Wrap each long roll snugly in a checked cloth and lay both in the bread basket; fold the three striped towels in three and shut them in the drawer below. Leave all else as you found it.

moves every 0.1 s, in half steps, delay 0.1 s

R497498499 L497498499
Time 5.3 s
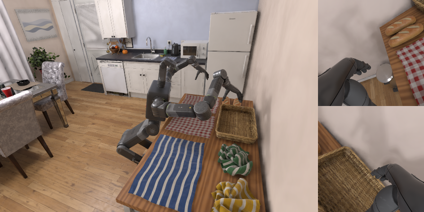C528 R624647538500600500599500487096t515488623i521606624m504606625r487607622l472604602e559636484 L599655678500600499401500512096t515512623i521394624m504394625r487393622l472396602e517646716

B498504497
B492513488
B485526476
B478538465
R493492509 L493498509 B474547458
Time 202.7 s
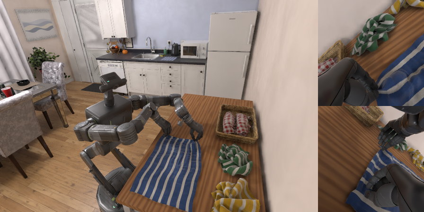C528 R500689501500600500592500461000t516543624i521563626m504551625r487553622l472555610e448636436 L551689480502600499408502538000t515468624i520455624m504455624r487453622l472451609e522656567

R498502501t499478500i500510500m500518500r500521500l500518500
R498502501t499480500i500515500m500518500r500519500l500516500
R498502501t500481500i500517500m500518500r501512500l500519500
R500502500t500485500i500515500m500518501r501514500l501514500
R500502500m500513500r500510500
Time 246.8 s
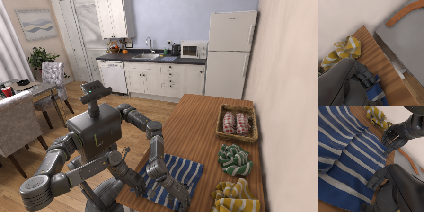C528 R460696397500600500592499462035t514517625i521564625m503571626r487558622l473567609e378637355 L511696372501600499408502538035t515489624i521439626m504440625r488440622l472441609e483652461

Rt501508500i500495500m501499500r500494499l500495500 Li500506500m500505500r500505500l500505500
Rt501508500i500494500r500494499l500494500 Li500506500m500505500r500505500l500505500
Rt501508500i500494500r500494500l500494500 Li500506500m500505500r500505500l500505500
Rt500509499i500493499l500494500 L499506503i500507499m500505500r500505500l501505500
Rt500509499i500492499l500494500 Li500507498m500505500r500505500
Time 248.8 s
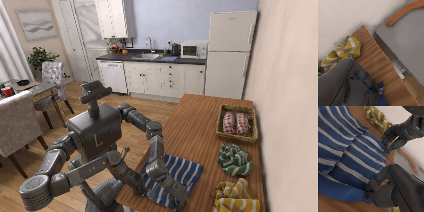C528 R460696397501600499592499462004t515542624i521556626m504567625r487554622l472555610e378637355 L511697372501600500408501538001t514473624i521457623m504457624r488453622l472451609e483652461

Ri499487495
Rt503515494m500498500
R499508503t503510496l500499500
L502504504
hold
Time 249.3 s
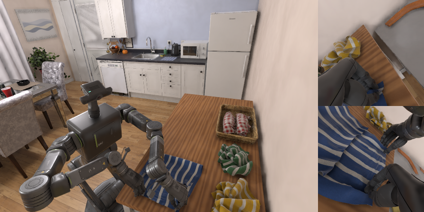C528 R461696397501600499592499462000t512551621i522552625m504563624r487555622l472556610e378637355 L511697372501600499408501538001t514473624i521457623m504457624r488453622l472451609e483652461

hold
Lm501501499
L502504504
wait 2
R497506503
L502504504
R499506503 L500504504
hold
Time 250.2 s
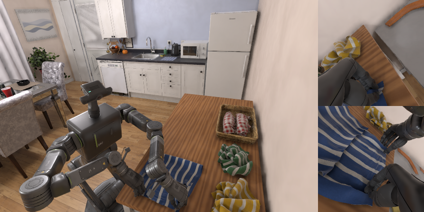C528 R461696397501600499592499462000t512552621i522552625m504563624r487555622l472556610e378637355 L510697372501600499408501538001t514472624i521457623m505456624r488453622l472451609e483652462

hold
hold
hold
hold
R499506503 L500504504
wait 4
R500500504 L500498504
R500494504 L500492504
R501486506 L501486506
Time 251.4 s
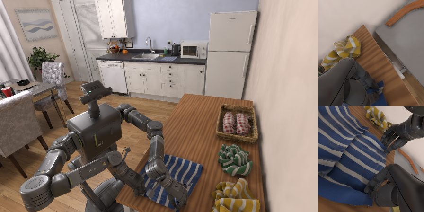C528 R461696397500600500592499462000t512552621i522552625m504563624r487555622l472556610e378637355 L510696372501600500408501538000t514472624i521456623m505456624r488454622l472451609e484652462

R501478506 L501478508
R499474509 L501474508
R499476507 L501474506
R501478506t503495504i499496500m500497501r500494500l500494500 L501478506
R502480504 L500480504
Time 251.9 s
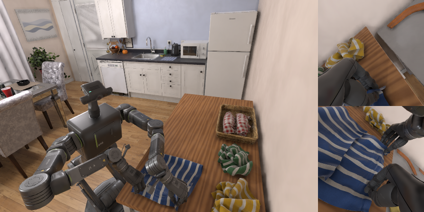C528 R461691398500600499592499462000t512550622i522553626m504563625r487553622l472555610e378635355 L511691373502600499408502538000t514471624i521456623m505456624r488453622l472451609e485650463

R502484506t503493503i499498500m500497501r500497500l501498499 L500482504
R502488504m500495500 L500486504
R502492504m500495500l500502500
Rt503498500m500495500
Rm500495500
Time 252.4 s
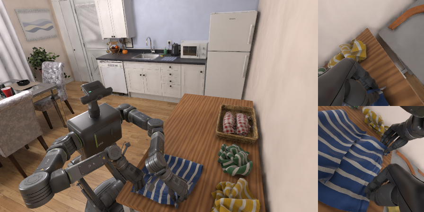C528 R461689398500600499592500462000t512544624i521552626m504556626r487550622l472553609e379634356 L511689373502600500408502538000t514471624i521456623m505456624r488453622l472451609e485649463

Rm500495500
Rt503504499i500496499m500499499
Rt503504499i500497499
hold
Rt503504499i499497499
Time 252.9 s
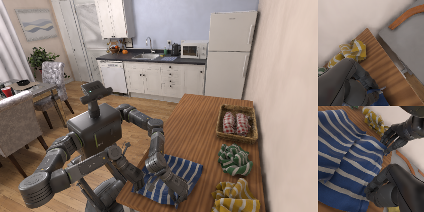C528 R461689398500600499592499462000t513544624i521551626m504555625r487550622l472553609e379634356 L511689373502600500408502538000t514471624i521456623m505456624r488453622l472451609e485649463

Rt503502499i500499499m500501500r500502500l500502500
R501500502t502490501i500512502m499510501r499513501l499510502
R501502502t502474501i501524501m499522501r500524501l498522502
R501504502t502468501i500528500m500525500r500526500l499525500
R501504502i499518498r501517499l501521498 L499496503
R501504502499500503500i499511498m500509499r501511499l502513498
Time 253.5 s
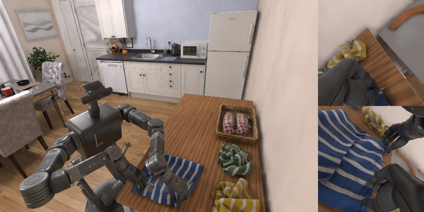C528 R462689398500600499592500462044t515518625i522576627m504578626r487575623l470576611e379634356 L511689373502600500408502538000t514471624i521456623m505456624r488453622l472451609e485649463

R500502500r500506499
R500502500m500502500
R500504500
R501504502i500501500r500501500
R503504501
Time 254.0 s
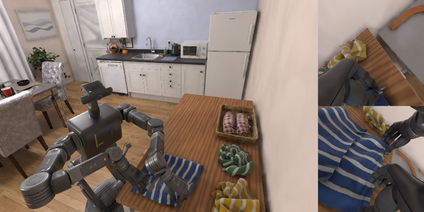C528 R462691397499600499592501462057t515511625i521583625m504583625r487583622l472586609e379635356 L511689373502600500408502538000t514471624i521456623m505456624r488453622l472451609e485648463

R503502501
R501502502
R501502502
R501504502
R500504500499500503500
